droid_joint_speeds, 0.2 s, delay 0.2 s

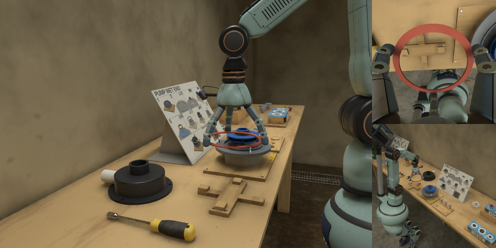R joints -15 -11 128 -3 53 140, 288 76 157, 0 1 -100, -56 -83 -1, 142, tips 0 -88 143, 75 43 145, -74 43 145. Torso joints 226. Base. Camera 86 792 372, 42 -88 -23, -91 -42 -4

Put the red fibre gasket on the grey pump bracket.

[0.84, 0.07, -0.08, 0.18, 0.01, -0.93, 0.00, 0.000, 0.000, 0.000, 0.000, 0.000, 0.000, 0.000, 0.000, 0.000, 0.000, 0.000, 0.000, 0.00]
